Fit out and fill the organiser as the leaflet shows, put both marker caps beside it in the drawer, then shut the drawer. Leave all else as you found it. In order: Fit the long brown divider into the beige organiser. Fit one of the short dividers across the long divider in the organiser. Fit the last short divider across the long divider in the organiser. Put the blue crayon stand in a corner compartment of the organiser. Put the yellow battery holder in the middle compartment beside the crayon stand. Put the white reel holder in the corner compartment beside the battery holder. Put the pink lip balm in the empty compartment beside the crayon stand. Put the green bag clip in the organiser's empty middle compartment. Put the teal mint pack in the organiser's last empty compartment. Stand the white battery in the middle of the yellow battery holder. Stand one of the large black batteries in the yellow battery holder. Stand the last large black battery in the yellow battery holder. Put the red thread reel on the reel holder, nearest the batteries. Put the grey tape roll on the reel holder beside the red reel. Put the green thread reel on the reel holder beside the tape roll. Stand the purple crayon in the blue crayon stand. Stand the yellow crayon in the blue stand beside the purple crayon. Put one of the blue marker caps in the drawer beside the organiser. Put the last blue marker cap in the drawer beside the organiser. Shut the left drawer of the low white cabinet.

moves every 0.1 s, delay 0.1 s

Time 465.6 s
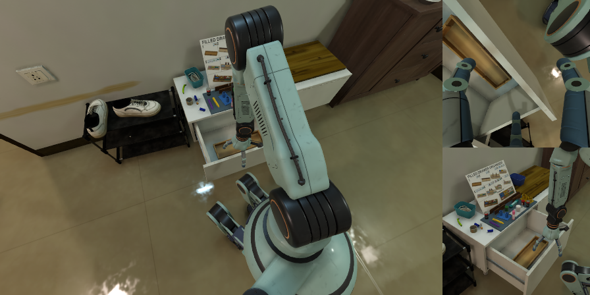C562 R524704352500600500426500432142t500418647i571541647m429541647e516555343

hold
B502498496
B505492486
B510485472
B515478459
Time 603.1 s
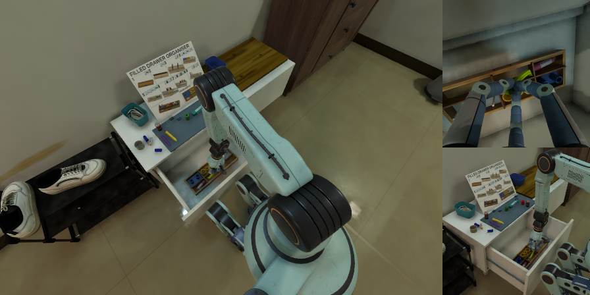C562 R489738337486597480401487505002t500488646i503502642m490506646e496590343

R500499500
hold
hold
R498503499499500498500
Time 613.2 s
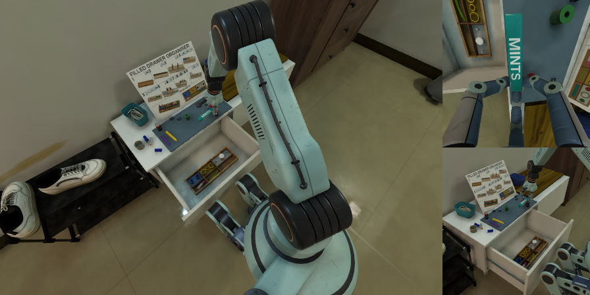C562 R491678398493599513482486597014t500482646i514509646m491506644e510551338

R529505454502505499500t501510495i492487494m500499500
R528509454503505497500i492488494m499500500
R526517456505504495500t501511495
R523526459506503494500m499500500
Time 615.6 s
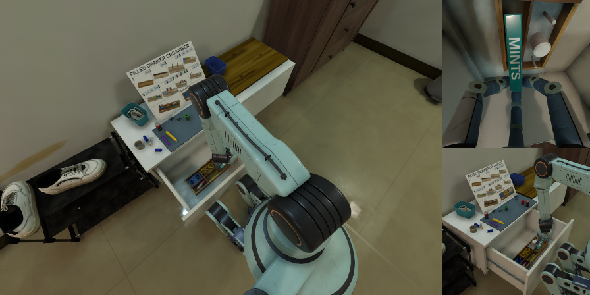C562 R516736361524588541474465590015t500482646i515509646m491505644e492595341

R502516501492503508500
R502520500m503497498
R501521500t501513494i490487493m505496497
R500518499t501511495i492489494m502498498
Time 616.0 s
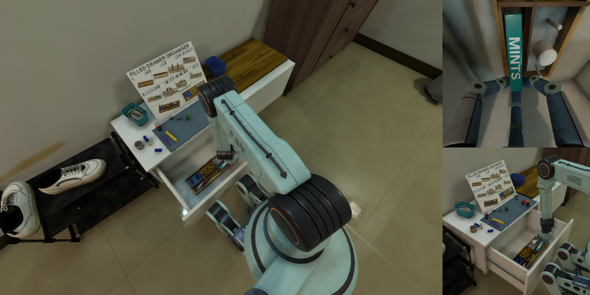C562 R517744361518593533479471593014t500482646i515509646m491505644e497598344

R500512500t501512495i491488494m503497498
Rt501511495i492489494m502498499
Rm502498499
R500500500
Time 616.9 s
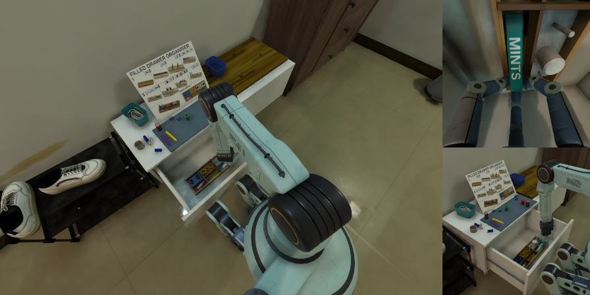C562 R517748361518593533479471593016t500481646i515510646m490505644e497604344

Rt500497500
hold
hold
Ri501501500m495503501
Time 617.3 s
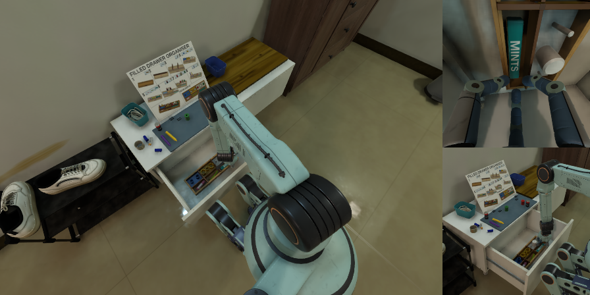C562 R517748361518593533479471593022t500478646i518511646m488507644e497603344

Rm494503502
R500499500i501500500m495503502
R500492500i501500500m497502501
R500482500500502501500
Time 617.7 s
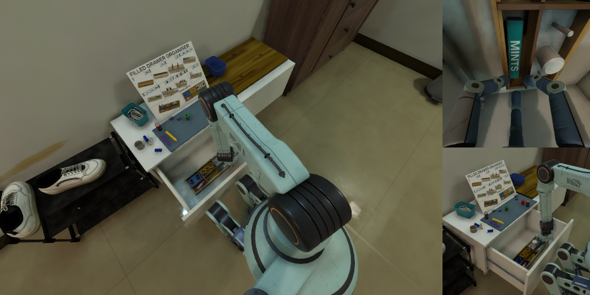C562 R517747361518593533479471593027t500478646i519511646m482510646e497603344

R500468501498509505500
R500455501497517508500
R501448501497522509500
R501447501497524510500
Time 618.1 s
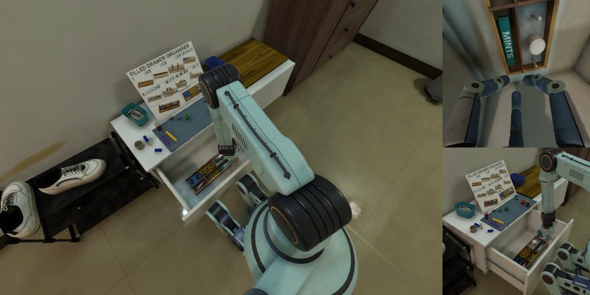C562 R516732361515595528498472596028t500478646i519511646m481511646e499589345

R500446501497524510500m499500500
R499446501497524509500
R495448501497525509500
R487450501496525510500
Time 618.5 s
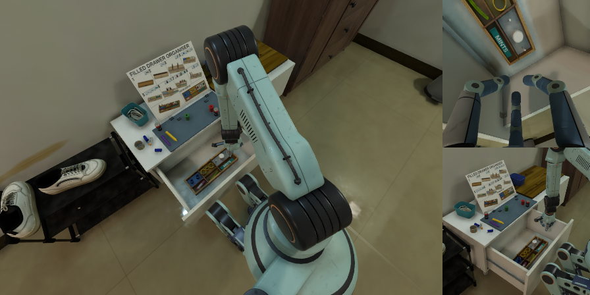C562 R516708361509598520536478591028t500478646i519511646m481511646e505564342

R475457501495524510500
R464466501495522509500
R454475501495519508500
R449482501494516506500
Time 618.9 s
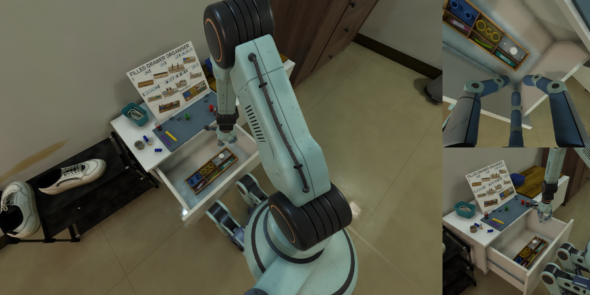C562 R503691361500599512567491574028t500478646i519511646m480511646e507546333

R448489502494513504500
R446493502494513503500
R446496501495512502500
R445498500496511501500
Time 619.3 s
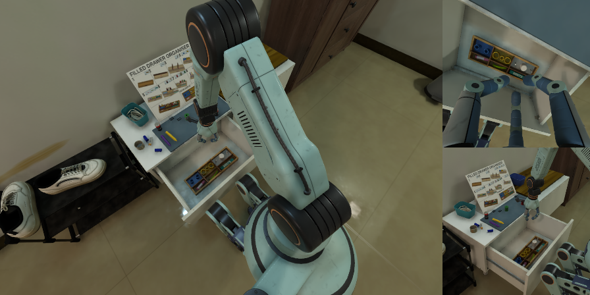C562 R480686362497600504581500559028t500478646i519511646m480511646e500544328

R446500500497510501500
R445500501497511501500
R446500501498511500500
R447500500499511499500
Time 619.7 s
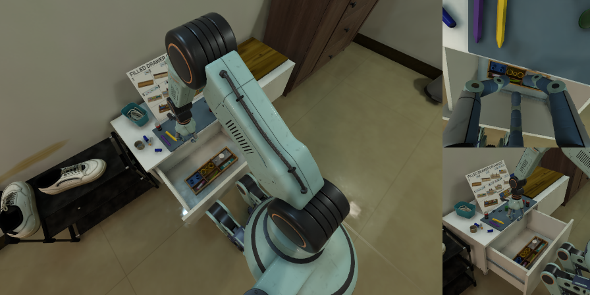C562 R456686362497600499590503544028t500478646i519511646m480511646e491551325

R448501500500512499500
R447501501501513499500
R447501500503513500500
R449501500504513500500
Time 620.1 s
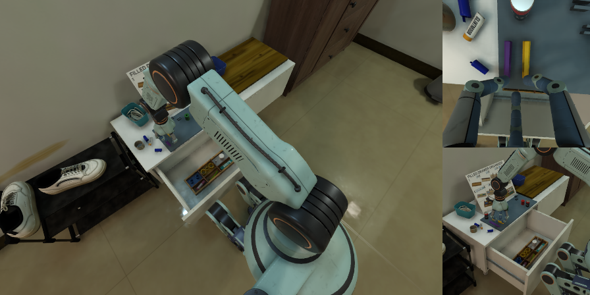C562 R433686362499600500596501527028t500478646i519511646m480511646e481561322

R450501500504513500500
R454502500504513501500
R466504500503510501500
R479505500502506501500
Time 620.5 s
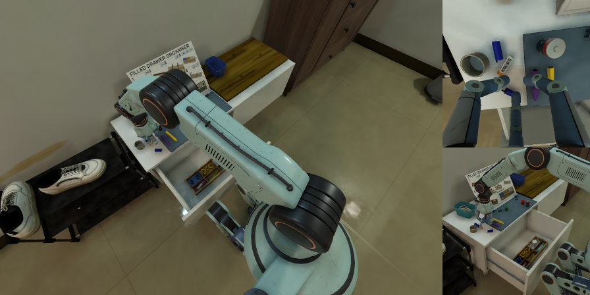C562 R413687362500600505600499508028t500478646i519511646m480511646e472573318

R490504500
hold
R500500500501500501500
hold
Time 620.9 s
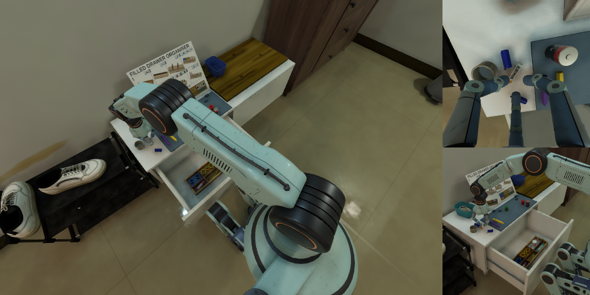C562 R409688362500600507600500505028t500478646i519511646m480511646e470579317

R500500500500500500500
hold
hold
hold
R499506501t500499500i501500500m499501500
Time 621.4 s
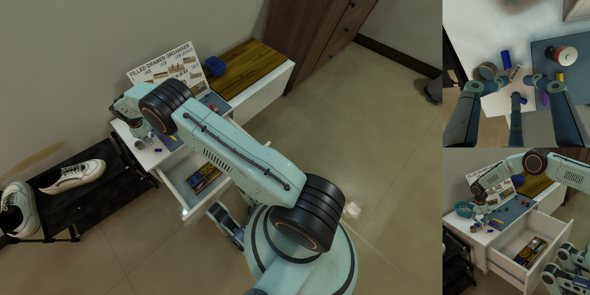C562 R409688362499600507600500504028t500478646i519511646m480511646e470579317

R497513502500501500500
R497516501
R498514500
R499508500
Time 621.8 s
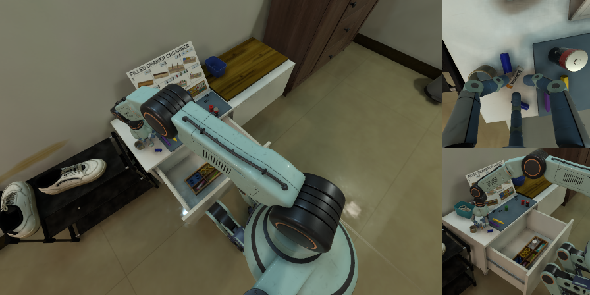C562 R408693363500600507600500503030t500477646i520511646m480512646e469583318

R500503500
hold
hold
hold
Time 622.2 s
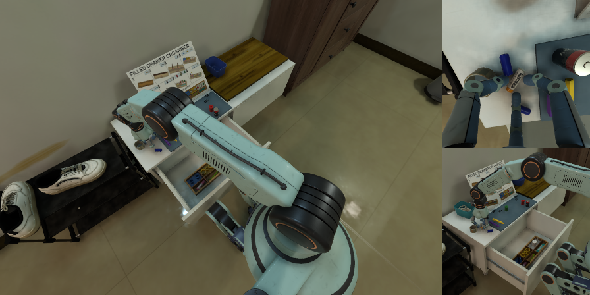C562 R408695363499600507600500503030t500477646i520511646m480512646e469585318

R500501500
R500502500
R500503500
R500500500
hold
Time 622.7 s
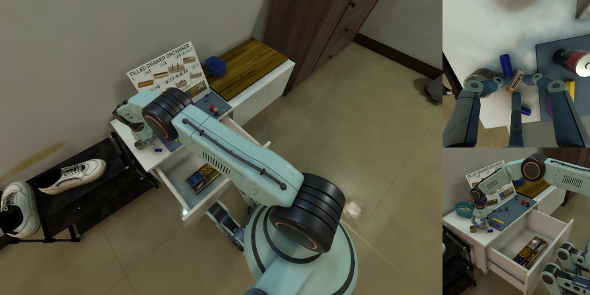C562 R408695363499600507600501504030t500478646i520511646m480512646e469586318

hold
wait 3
R500501500t500504500i496498500m504498500
R499501500
Rt500504500i496498500
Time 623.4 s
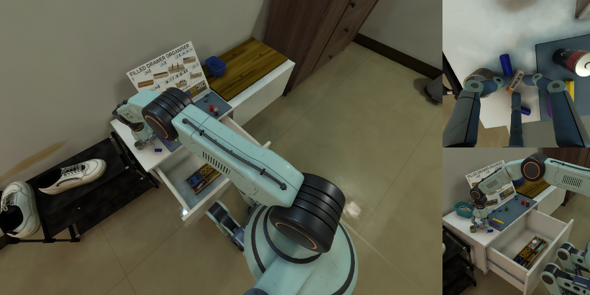C562 R408695363499600507600500504029t500478646i519511646m480511646e469586318

Rt500505500i496498500m504498500
Rt500504500i496498500
Rt500499500i496498500m504498500
Rt500499500i495497500m504497500
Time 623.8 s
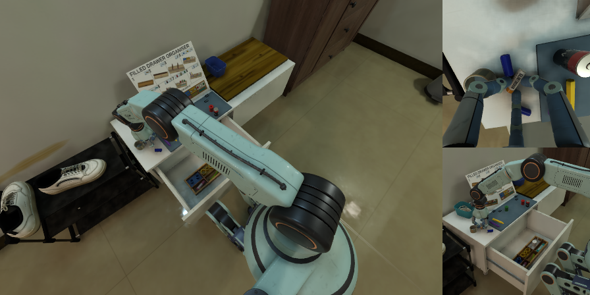C562 R407695363499600507600500504019t500483647i515509647m484509647e468586318

Ri495497500m504497500
Ri495497500m504497500
Ri495496500m505497500
Ri494496499m505496499
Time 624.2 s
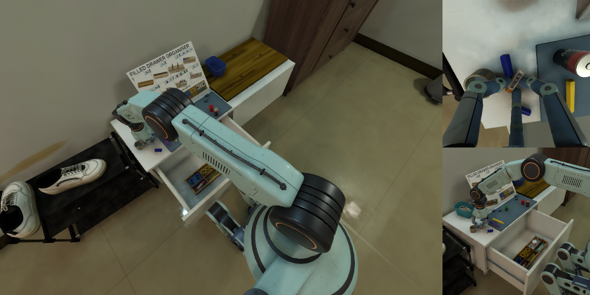C562 R407695363499600507600500504015t500481647i510507648m488507647e468586318

Ri494495498m505496499
Ri495496498m505496499
Rt500503499i498497498m502498499
Rt500507497i494495496m505496496
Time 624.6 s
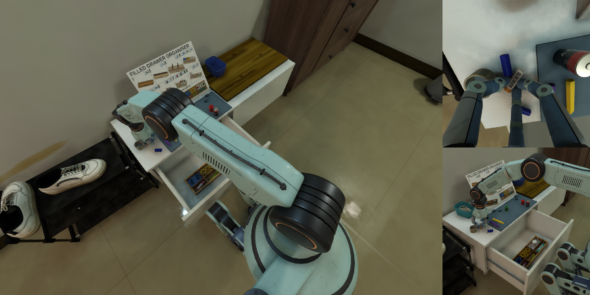C562 R407695363499600507600500504010t500479648i507505648m492505647e468586318

Rt500510496i490493493m509494494
Rt500511496i489492493m510494494
Rt500510496
hold
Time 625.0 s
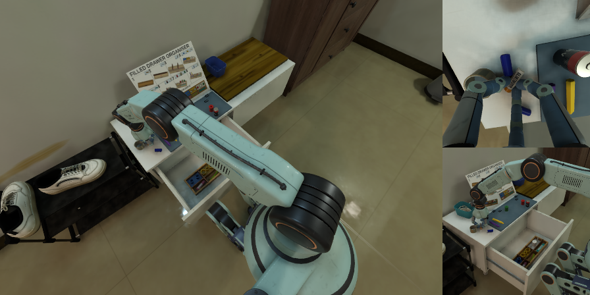C562 R407695363499600507600500504007t500481647i505505647m493505646e468586318

hold
hold
R500493500500498500500
R502485498500495500500
R511481488500486500500t500508497i491494495m508495495
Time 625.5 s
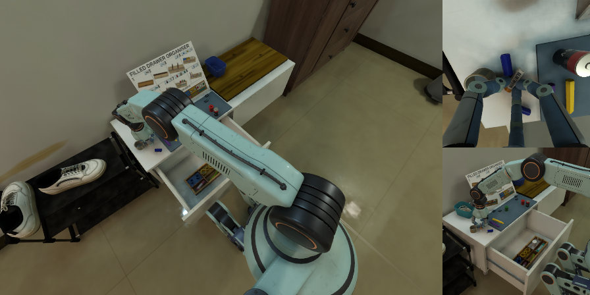C562 R408694363499600507600500505006t500482647i505504647m494504646e469585317

R522482476500477500500t500502500m507498497
R531488468500473500500t500502499i490497495m509498496
R528496471499479499500t500501502i498501501m503501501
R515499485499490499500
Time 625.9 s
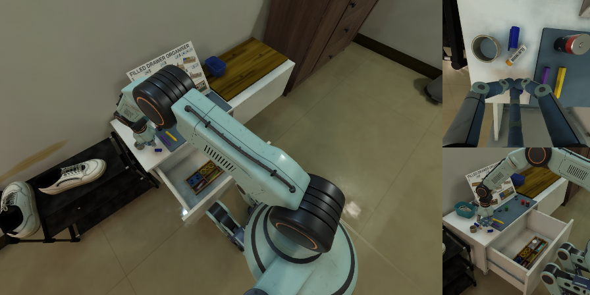C562 R416687354497600507594501534000t500488645i505501646m493501646e472566315

Rt500503501i498501500
Rt500505500
R500500500500500500500t500506500
Rt500506500
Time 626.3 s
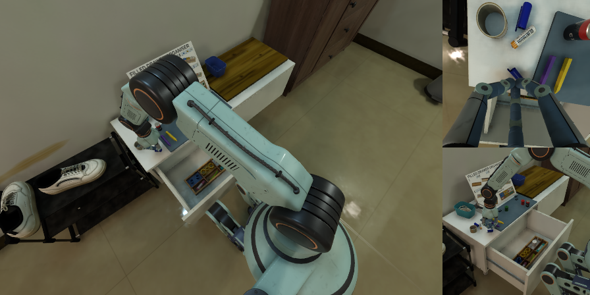C562 R420687350497600506591500542000t500490647i506503648m493503648e473562314

Rt500503498i494497497m506497497
Rt500504497i493496496m507496496
hold
Rt500505498i493496496m508496496
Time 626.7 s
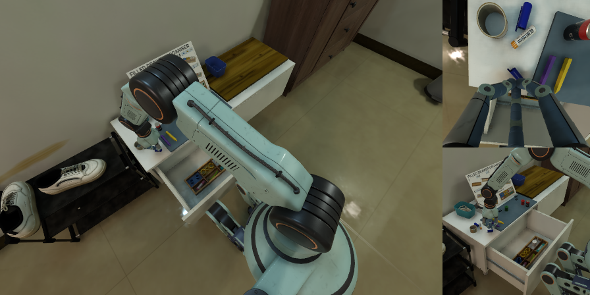C562 R420687350497600506591500542000t500492647i506504648m493503648e473562314

hold
R497501503500503500500t500503499i495497497m505498497
R493502507499507500500t500498499i501501498m500501498
R487502512498512500500t500494499i506504498m494504498
R482502517497518500500t500494499i507504499m493504499
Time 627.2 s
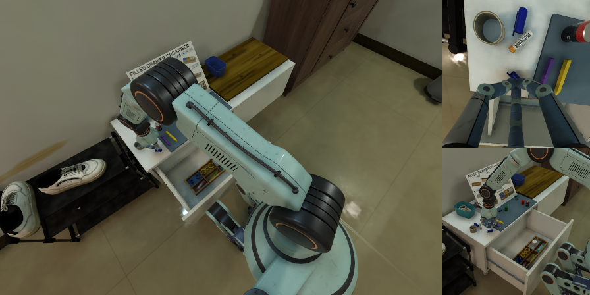C562 R417688352497600505593501536001t500490647i507504647m493504647e473564315

R479502519497521499500t500495500
R479502519497520499500
R483502516498517500500
R488502512498513500500
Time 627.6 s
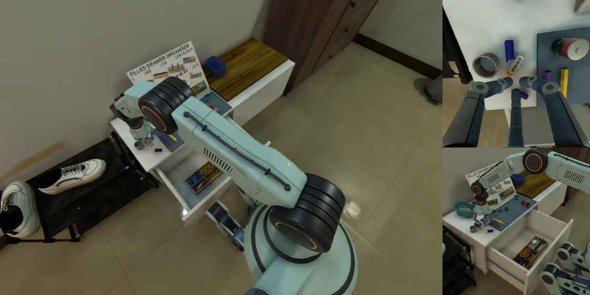C562 R409688360500600501600500506014t500485646i513507647m487507646e470577317

R493501506499507500500
R497500502
hold
R500500500500500500500
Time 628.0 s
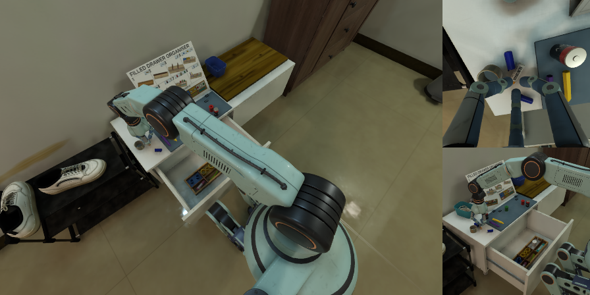C562 R406689362500600500600500497015t500484646i513508647m486507646e469585318

hold
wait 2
R500504501500497500500
R500508502500495500500
R500510502500494500500
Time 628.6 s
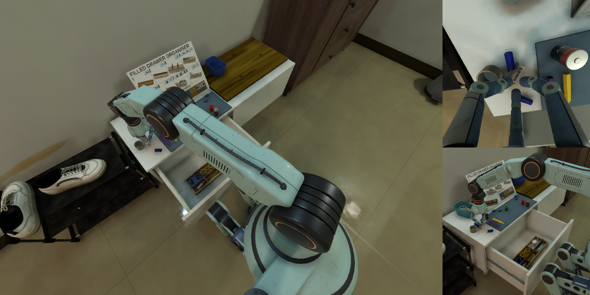C562 R406690362500600500600500500015t500485646i513508647m486507646e469586318

R500509502500494500500
R500506501
hold
hold
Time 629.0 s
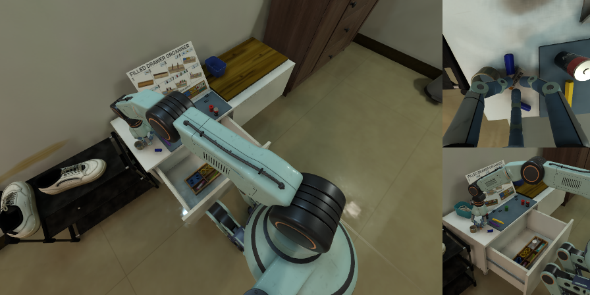C562 R406693363500600500600500506015t500485646i513508647m486507646e469590319

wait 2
R500501500
R500502500501499500500
R500502500
R500502500500500500500
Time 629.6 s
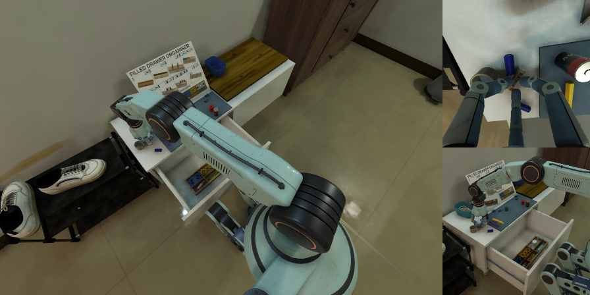C562 R406693363500600501600500507015t500485646i513508647m486507646e469590319

R500503500
hold
R500502500
hold
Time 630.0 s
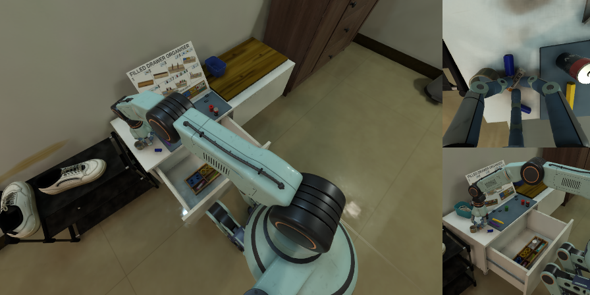C562 R406694363500600500600500507015t500484646i513508647m486507646e469590319

hold
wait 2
Rt500501500
hold
hold
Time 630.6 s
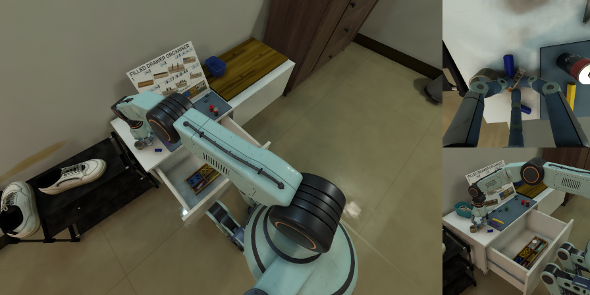C562 R406695363500600500600500507015t500484646i513508647m486507646e469591319

hold
R501501500
R503501501
R505501501
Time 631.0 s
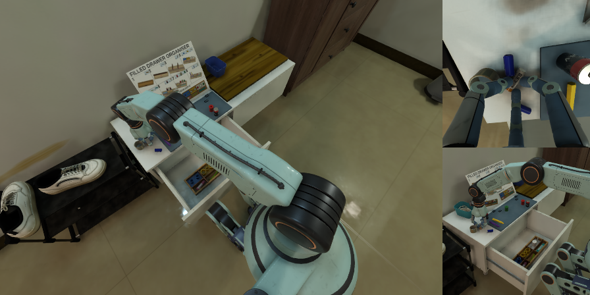C562 R406695363500600500600500507015t500485646i513508647m486507646e469591319

R506501501
R506501500
R506501500
R505501500
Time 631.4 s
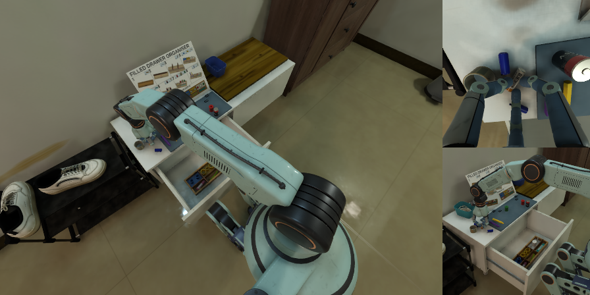C562 R409695363500600500600500507015t500485646i514508647m486507646e470588319

R503501500
Rt500500501
hold
hold
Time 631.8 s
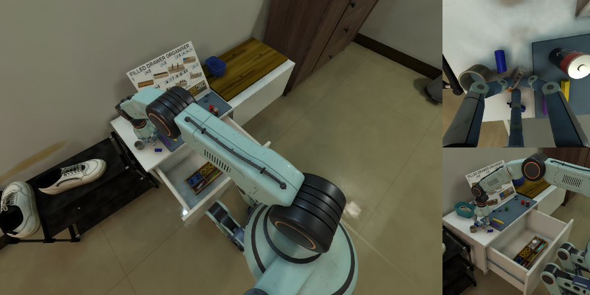C562 R410695363500600500600500507015t500485647i513508647m486507646e470586320

Rt500501500
hold
R500500500t500493499i506504500m494504500
R500497500t500491499
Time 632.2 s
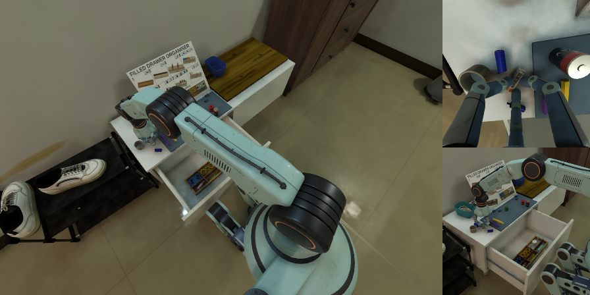C562 R410695363500600500600500507015t500484647i513508647m486508646e470586320

R500493500501500500500t500491499
R500490500t500497500
R500491500t500501500
Ri501500500
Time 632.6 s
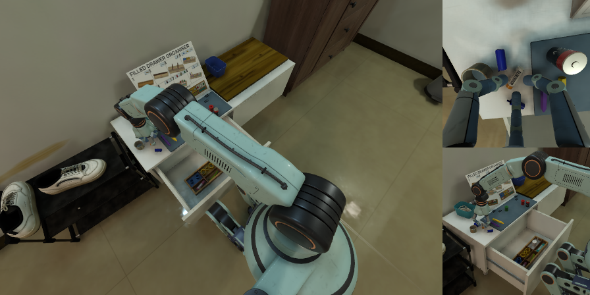C562 R410692363500600501600500507030t500475646i519511647m481511646e470584319

hold
hold
hold
hold
R500503501502500500500
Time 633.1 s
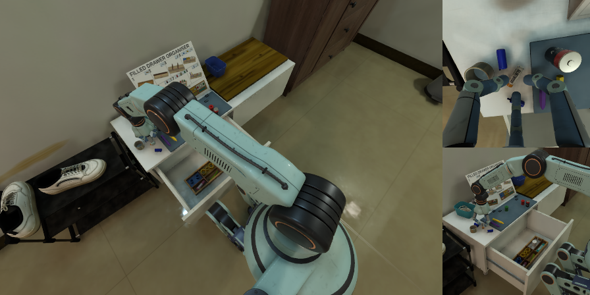C562 R410691363500600501600500507030t500477646i520511647m480511647e470583319

R500506502505499500500
R499509501
R499510501502499501500
R500508501
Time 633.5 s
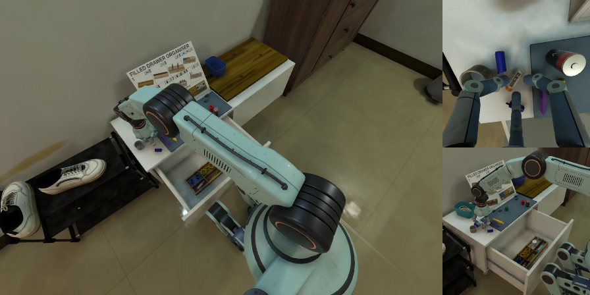C562 R410694364500600506600500508030t500477646i520511647m480511647e470584319

hold
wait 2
R500500500
R500501500
R500502500
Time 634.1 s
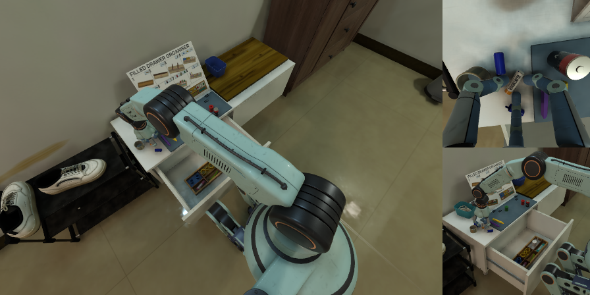C562 R410695364499600506600500508030t500477646i520511647m480511647e470584319

R500503500
R500503500
R500500500
Rm499500501
hold
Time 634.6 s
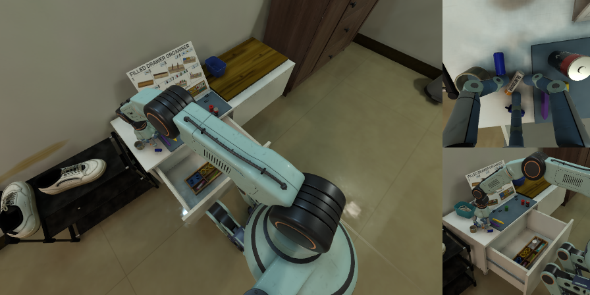C562 R410696364499600506600500508030t500477646i520511647m480511646e470585319

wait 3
R499501500t500504500i495497500m504497500
hold
Rt500505500i495497500m505497500
Rt500504500i495497500m505498500
Rt500499500i495497500m505498500
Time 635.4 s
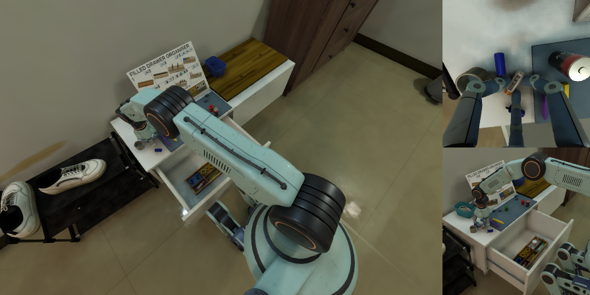C562 R410696364499600506600500508021t500481647i516509647m484509647e469585319

Rt500499500i494497499m500500499
Ri494496499m499500500
Ri494496499
Ri495496499
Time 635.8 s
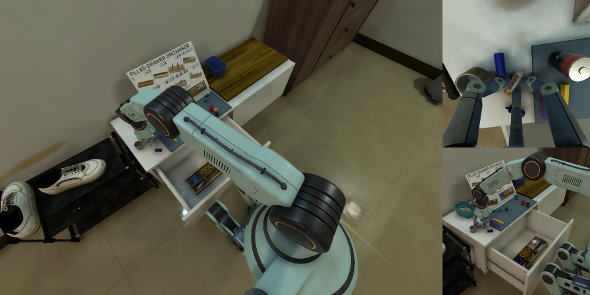C562 R410696364499600506600500508017t500480647i511507647m486508646e470585319

Ri494496499
Rt500503499i497497498m502499499
Rt500507497i493495495m506496497
Rt500510496i490493493m510494495
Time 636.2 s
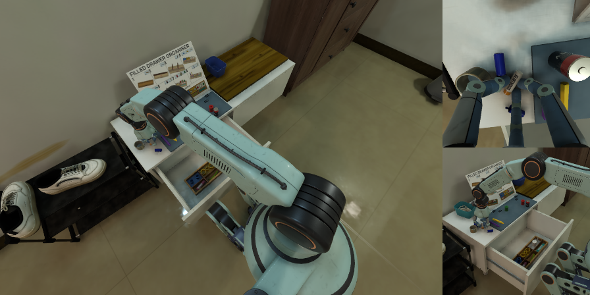C562 R410696364499600506600500508014t500479647i507506647m487508646e470585319

hold
R500499500
R500493500500499499500
R501485498500496499500
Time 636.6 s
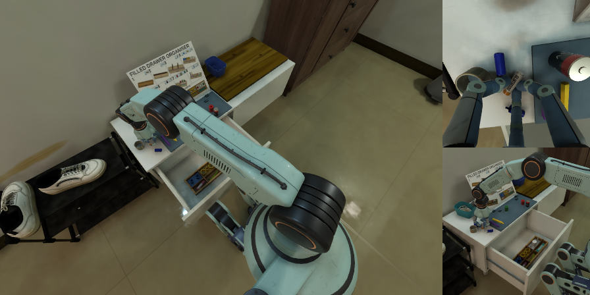C562 R410696364499600506600500508009t500481647i504506645m491506644e470585319

R509481488500487500500
R519482476500478500500
R527488467500475500500
R530496462499475500500
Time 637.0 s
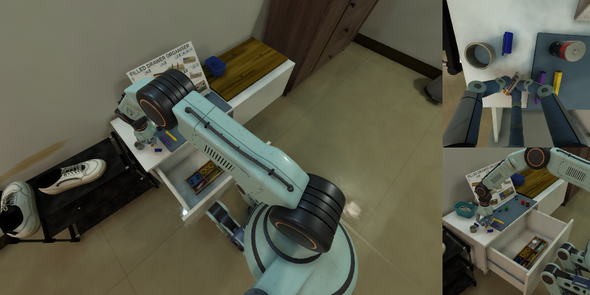C562 R415688357498600507595500531009t500481647i504506645m491506644e471572317

R530503462499475500500
R527508466500475499500
R517513479500482499500
R505515493499491500500
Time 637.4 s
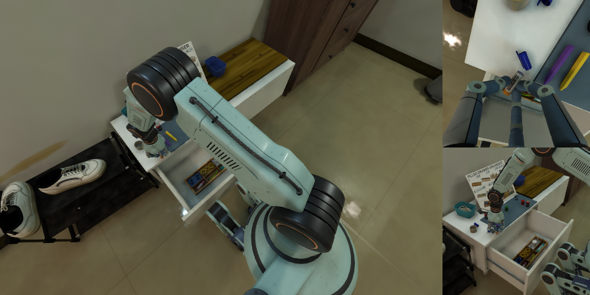C562 R427690342496600506577500564009t500481647i504506645m491506644e474558313

R500511499499497500500
hold
hold
hold
hold
